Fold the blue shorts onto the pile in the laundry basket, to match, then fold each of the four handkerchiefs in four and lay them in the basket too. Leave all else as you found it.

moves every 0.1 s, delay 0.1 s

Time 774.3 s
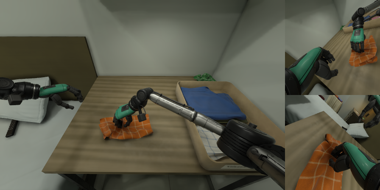C540 R480620333499600499400499495007t517543620i521563624m504567624r488567622l473568609e573571288 L426590344536593509437532429031t515476624i521430625m504430625r487429622l473427610e380550242 E500532

Rr500497500l500497500
Rt500502500i500498500m500497501r500497500l500497500
Rt500502500
Rt501509497i500494498m500496499r500498500
Rt501510497i500493498m500496499r500498500l500498500
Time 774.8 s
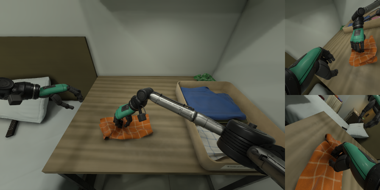C540 R480620333499600499400498495006t516542621i521562624m504564624r488562622l473564609e573571288 L426590344536593509437532429031t515476624i521430625m504430625r487429622l473427610e380550242 E500532

Rt501513494i499492497m500495498r500498500
Rt501512495i499492498m500496499r500498500l500498500
Rt502519490i499487496m500493498r500498500
Rt503520489i500487495l500499500
Rt503523487i500485494m500492497r500498500l500498500
Rt503524487i499484494
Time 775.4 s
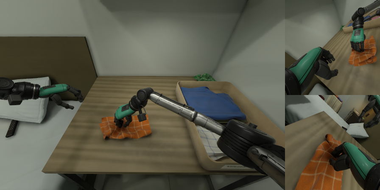C540 R480620333499600499400499495000t516545620i521559624m504560624r488559622l473561609e573571288 L426590344536593509437532429031t515476624i521430625m504430625r487429622l473427610e380550242 E500532

Rt503524487i499484494m501492497r500498500
Rl500499500
Rt504525486i500483493
Rr500499500l500499500
Rm500491496
Ri499482493
hold
R500499499r500499499
R500494499l500499500
R499489500m500491497
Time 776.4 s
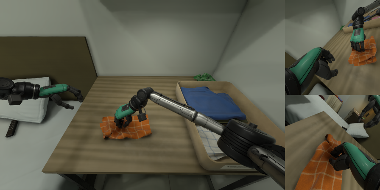C540 R481619333499600499400499495000t517546621i523560625m504559624r488556622l473558609e573571288 L426590344536593509437532429031t515476624i521430625m504430625r487429622l473427610e380550242 E500532

R499486500t503525486
R500483500
R500479500i497482493m501490496r500499500
R500475500t503526486
R500474500l500499500e503487506
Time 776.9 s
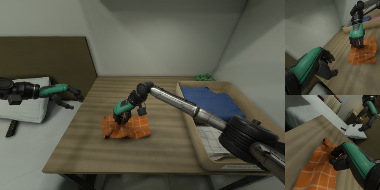C540 R480611333499600499400499495000t516546621i521560625m504559625r488555621l473557609e573569289 L426590344536593509437532429031t515476624i521430625m504430625r487429622l473427610e380550242 E500532

R500474500i500480492
R500474500r500499500
R500474500t504526485m500490496
R500474500i497480492
R500475500m500489495l500499500
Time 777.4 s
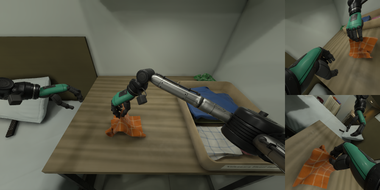C540 R480597333499600499400499495000t517546621i524560625m505559625r488554621l473556609e574563292 L426590344536593509437532429031t515476624i521430625m504430625r487429622l473427610e380550242 E500532

R499475500
R499475500t503527485
R500475500
R500475500r500499500
R500474500i497479491
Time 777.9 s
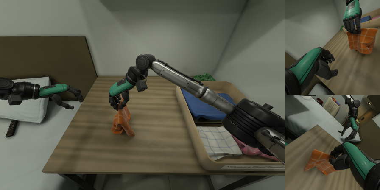C540 R480584333499600499400499495000t517546621i523560626m504559625r488554621l473555609e574558294 L426590344536593509437532429031t515476624i521430625m504430625r487429622l473427610e380550242 E500532

R500480500m500489495
R500490500
hold
hold
hold
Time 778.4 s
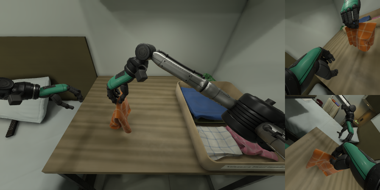C540 R480577333499600499400499495000t514546621i517561625m503558625r488553621l473555609e573554295 L426590344536593509437532429031t515476624i521430625m504430625r487429622l473427610e380550242 E500532

hold
hold
hold
hold
hold
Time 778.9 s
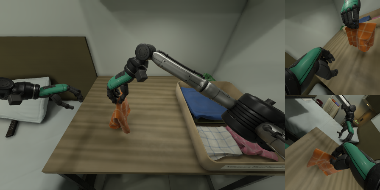C540 R480577333499600499400499495000t514546621i517561625m503558625r488553621l473555609e573554295 L426590344536593509437532429031t515476624i521430625m504430625r487429622l473427610e380550242 E500532

hold
hold
hold
hold
hold
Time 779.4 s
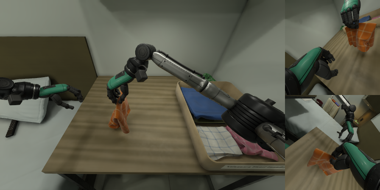C540 R480578333499600499400499495000t514546621i517561625m503558625r488553621l473555609e573554295 L426590344536593509437532429031t515476624i521430625m504430625r487429622l473427610e380550242 E500532

hold
hold
hold
R500497500 L506499497495497497500t500502500i500499500m500498500r500499500l500499500
R500495500 L512498494491495494500i500498500m500497500r500498500l500498500
R500493500 L514498492490494493500t500503500i500497500m500497500r500497500l500497500
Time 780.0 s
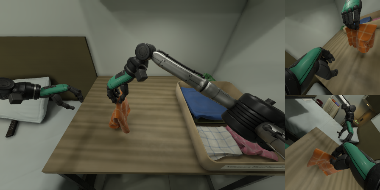C540 R480577333499600499400499495000t514546621i517561625m503558625r488553621l473555609e573554295 L427590343539592506439530426032t515477624i521429625m504429625r487429622l473427610e380550242 E500532

R500493500 L514497492490493493500
R500493499 L514497492489493492500t500503500i500497500m500498500r500497500l500497500
R500493499 L514498493489494492500m500498500
R500493500 L514498493490494492500t500503500i500497500m500497500r500497500l500497500
R500494500 L515498492490493492500
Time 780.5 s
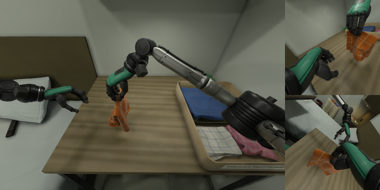C540 R480573333499600499400499495000t514546621i517561625m503558625r488553621l473555609e572553295 L435589339551586494452523415040t515481624i521425625m504426625r487425622l473423610e380549241 E500532

R500494500e502494501 L514498492490493493500t500503500i500497500m500497500r500497500l500497500
R500493499 L514499492490493493500
R501493500 L514500492491493491500t500503500i500498500m500497500r500498500l500498500
R500494500 L515502491493491490500
R500494500 L515502491494491489500t501503500i500498500m500498500r500498500l500498500
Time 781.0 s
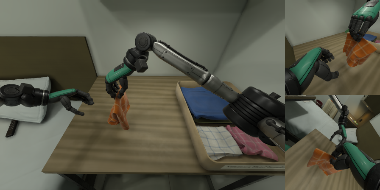C540 R480570333499600499400499495000t514546621i517561625m503558625r488553621l473555609e573550296 L443588334565575488467513407047t514484624i521422625m504422626r487421622l473420610e379547239 E500532

R500494499 L515502491494491489500i500498500m500498500r500498500
R500494500 L516502491494491490500t500502500i500498500r500498500l500498499
R500494500 L516502490494490490500t500502500i500498500m500498500r500498500l500498499
R500493500 L515502491495490490500t500502500i500498500r500498500l500498500
R500493499 L515502491495491489500t500502500i500498500m500498500r500498500l500498500
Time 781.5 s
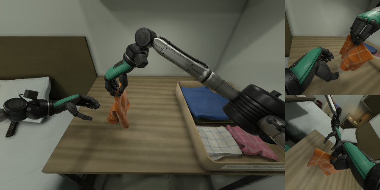C540 R480567333499600499400499495000t514546621i517561625m503558625r488553621l473555609e572549296 L452589330580560493486507401053t515487624i521419625m504419626r487419622l473417609e378543234 E500532

R500493500 L516502491494491489500t500502500i500498500r500498500l500498500
R500494500 L515502491494491490500
L509502494497494494500
L504501498499498498500
hold
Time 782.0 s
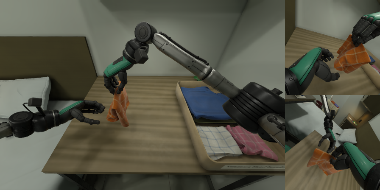C540 R480565333499600499400499495000t514546621i517561625m503558625r488553621l473555609e572547297 L459589326588547501501500400056t515489624i521417625m504418625r487417622l473414609e377541232 E500532

L500499500
hold
hold
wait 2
L507503500t500499500i500501500r500501500l500501500
L514507500l500502500
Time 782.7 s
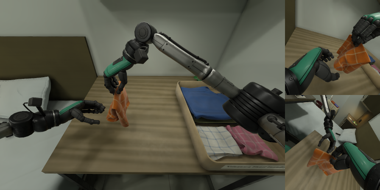C540 R480565333499600499400499495000t514546621i517561625m503558625r488553621l473555609e572547297 L459589326588547501500500400057t515489624i521417625m504418625r487417622l473414609e377541232 E500532

L518509500t500494500i500503500m500502500
L518508500t500498500i500502500r500502500l500502500
L518508500t500495500i500502500
L517508500t500501500
L510505500
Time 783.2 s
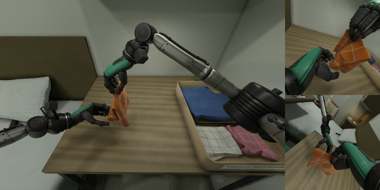C540 R480565333499600499400499495000t514546621i517561625m503558625r488553621l473555609e572547297 L468594327588547500500500400050t515485624i521420625m504419626r487419622l473417609e379548236 E500532

L503502499
L500500499
Lt500497500i500503500m500503500r500503500l500503500
Lt500496500i500502500m500502500r500506500l500506500
Lt501486498i500507499m500504499r500506500
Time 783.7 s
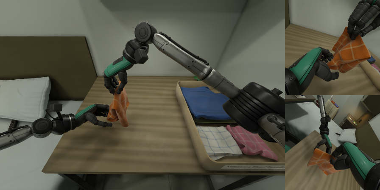C540 R480565333499600499400499495000t514546621i517561625m503558625r488553621l473555609e572547297 L470595327588547500500500400049t515485624i521422625m504421626r487420622l473419609e379549237 E500532

Lt500499500i500501500m500501500r500503500l499502500
Lt501491498i500506499m500504499r500505500l499504500
Lt499502501i500501501m500502501r500502500l500502500
Lt500499500i500501500m500501500r500503500l500503500
Lt500489498i500506499m500503499r500503500l500503500
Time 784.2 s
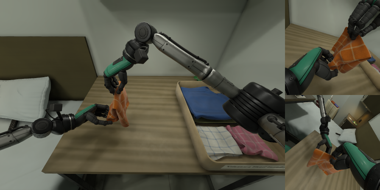C540 R480565333499600499400499495000t514546621i517561625m503558625r488553621l473555609e572547297 L470595327588547500500500400036t515477624i521427625m504425625r487427622l472425609e379549237 E500532

Lt500500501i500502500m500503500
Lt500499501i500504500m500505500r500503500l500503500
hold
Lt500496499m500501500r500503500l500503500
Lt501482495i500508498m500504499r500503500l500504500
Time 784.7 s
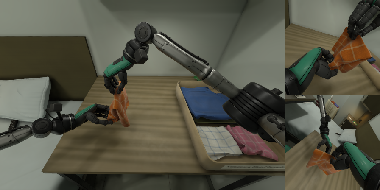C540 R480565333499600499400499495000t514546621i517561625m503558625r488553621l473555609e572547297 L470595327588547500500500400029t515475625i521431625m504430625r487431622l472429609e379549237 E500532

Lt503469489i499515496m500507498r500503500
Lt504467486i499518495m501510497
Lm501508497r500503500l500503500
Lt502484492i500513495m500506498r500504500l500504500
Lt503485493i500515495m500505499r500505500l500505500
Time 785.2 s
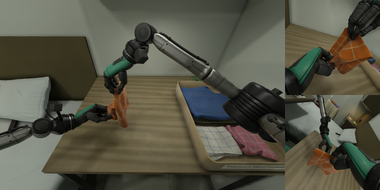C540 R480565333499600499400499495000t514546621i517561625m503558625r488553621l473555609e572547297 L470595327588547500500500400000t516450617i521439624m505438622r487435622l472434609e379549237 E500532

Li499516494
Lt502484492i499517494m500505500r500503500l500503500
Lt502484491i499519493m500504499r500503500l500503500
Lm500505499
Lt503483491i498520493r500503500l500502500
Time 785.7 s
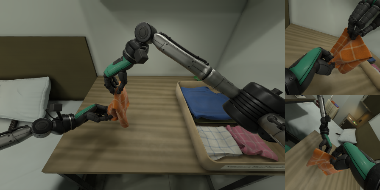C540 R480565333499600499400499495000t514546621i517561625m503558625r488553621l473555609e572547297 L470595327588547500500500400000t517449618i522439625m504443622r487441622l472439609e379549237 E500532

Lm500504499l500502500
Lt503482490
Li499521492m501505499r500502500l500502500
Lt504481489i500522492m501505498
hold
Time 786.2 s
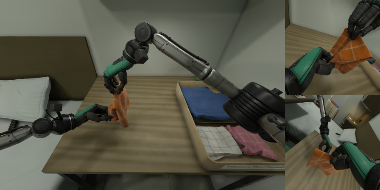C540 R480565333499600499400499495000t514546621i517561625m503558625r488553621l473555609e572547297 L470595327588547500500500400000t515449618i520438625m504444623r487444622l472442609e379549237 E500532

Lm500506498r500501500l500501500
Lt503481489r500501500l500502500
Li495520492
Lr500501500
Lt504481489m501506497r500501500e501504498
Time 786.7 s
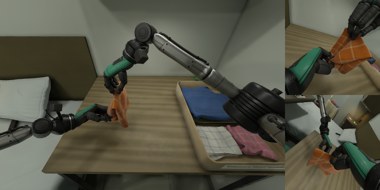C540 R480565333499600499400499495000t514546621i517561625m503558625r488553621l473555609e572547297 L470595327588547500500500400000t515447618i523441626m504445623r487446622l472444609e379549237 E500532

L500500500i497521491l500501500e501508496
Lr500501500e502510496
Le502511495
Lt506481489e503513493
Le504516493
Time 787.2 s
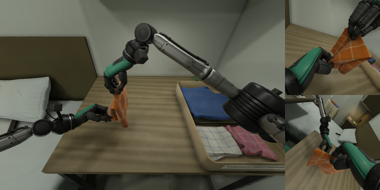C540 R480565333499600499400499495000t514546621i517561625m503558625r488553621l473555609e572547297 L470595327588547500500500400000t513447618i520440626m504445623r487447622l472445609e380553236 E500532

Le505518492
L499501498500499500500i499523490e503512492
L500501496500498501500m501507497e499500495
L501502494500497501500t506480488r500501500
L502503493500497501500l500501500
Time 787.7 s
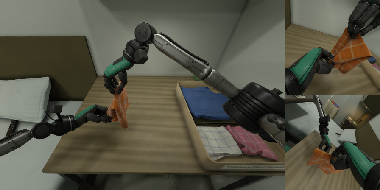C540 R480565333499600499400499495000t514546621i517561625m503558625r488553621l473555609e572547297 L470595326588548502502500400000t516447618i526442626m504444624r487447622l472445609e381559232 E500532

L502503493500497501500i494521491
L501503494500497501500
L502503493500497501500
L502503493500497501500t503482489i491518492
L502503493500498501500e500502493
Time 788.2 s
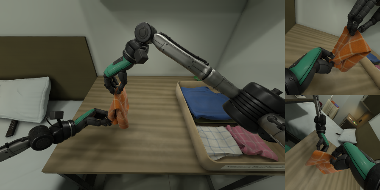C540 R480565333499600499400499495000t514546621i517561625m503558625r488553621l473555609e572547297 L471597322587549507508500400000t516444617i530445625m504445623r487448622l472446609e380555231 E500532

L501503493500498501500i490516493e501504492
L501503494500498501500e501505492
hold
Li492519491m501507497
hold
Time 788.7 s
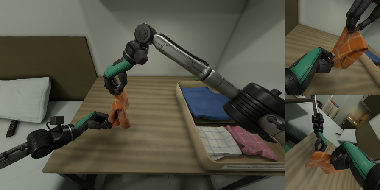C540 R480565333499600499400499495000t514546621i517561625m503558625r488553621l473555609e572548297 L471598320586550509511501401000t515442617i527443626m503445623r487448622l472446609e380557227 E500532

hold
Li491519492
hold
L499501500r500501500
hold
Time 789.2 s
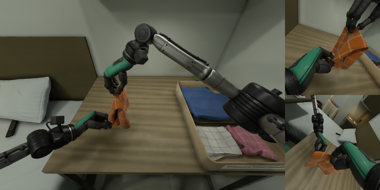C540 R480565333499600499400499495000t514546621i517561625m503558625r488553621l473555609e572548297 L471598320586550509511500401000t516442617i529443626m504445624r487448622l472446609e380557227 E500532

hold
hold
hold
hold
hold
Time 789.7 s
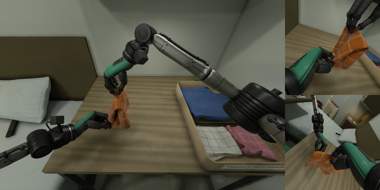C540 R480565333499600499400499495000t514546621i517561625m503558625r488553621l473555609e572548297 L471598320586550509511500401000t516442617i529443626m504445624r487449622l472446609e380557228 E500532

hold
hold
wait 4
Lt503486491
Lt502496497i491514494m501504498r500497500l500498500
Lt500512505i492505498m500499501r500494500l500494500
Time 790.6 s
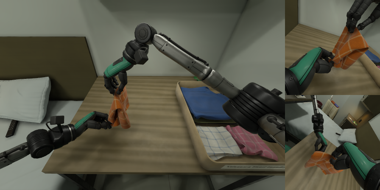C540 R480565333499600499400499495000t514546621i517561625m503558625r488553621l473555609e572548297 L471598320586550509511500401000t516443617i529443626m504445624r487449622l472446609e380557228 E500532

Lt500522507i493499499m500496501r500492500l500493500
Lt500524508i496501499m500495502
Lt500525507i497504499m500494502l500497500
Li499499499m500496500r500497500l500497500
Lt500506500i500496500m500495500r500495500l500495500
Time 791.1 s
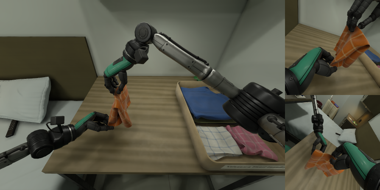C540 R480565333499600499400499495000t514546621i517561625m503558625r488553621l473555609e572547297 L471599320586550509510500401012t515468625i521441626m504440626r487441622l473439609e380557227 E500532

Lt500500499
Lm500498500
hold
Li500499500
Lt500503500i500496500m500497500r500497500l500497500
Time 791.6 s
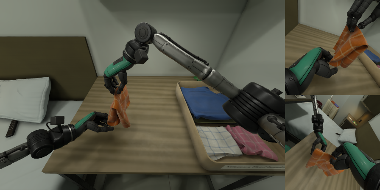C540 R480565333499600499400499495000t514546621i517561625m503558625r488553621l473555609e572547297 L471599320586550509510500401018t515470624i521437625m504437625r487436622l473434609e380557228 E500532

Lt500504500i500495500m500495500r500496500l500495500
Lr500496500l500496500
hold
Lt500501500
hold
